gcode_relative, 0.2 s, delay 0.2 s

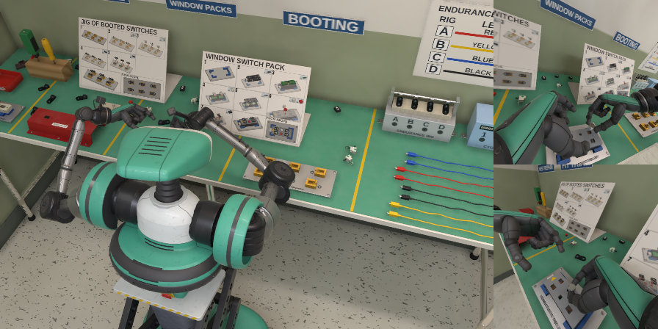R 498 242 92, -30 49 -82, 85 52 0, 4, tips 15 34 124, 16 61 125, 6 44 66, -10 42 59, -21 41 54. L 481 322 142, 0 -83 -56, -100 -1 0, 41, tips 15 -8 124, 15 -85 126, 6 -43 74, -10 -40 66, -21 -39 60. Base. Camera -560 -522 1338, 61 27 -75, 34 -94 -6

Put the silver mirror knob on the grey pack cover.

T1 G91 G1 X-0.2 Y1.7 Z-7.8 A0.0 B0.0 C0.0 S0.0
T1 M100 (thumb) -0.8 -1.9 0.2
T1 M100 (index) -0.9 2.5 0.3
T1 M100 (middle) 0.0 0.5 -1.1
T1 M100 (ring) 0.0 0.5 -0.9
T2 G91 G1 X0.0 Y0.0 Z0.0 A0.0 B0.0 C0.0 S41.0
